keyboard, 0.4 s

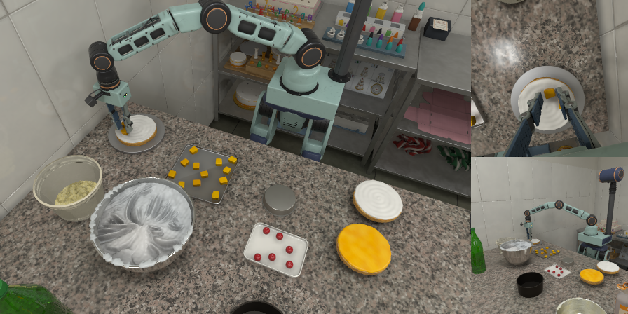R -372 839 853, 0 100 1, -94 0 35, 33. Base. Camera 1784, 3 76 65, 100 -3 0

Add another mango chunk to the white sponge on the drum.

> d42 r31 s32 q2
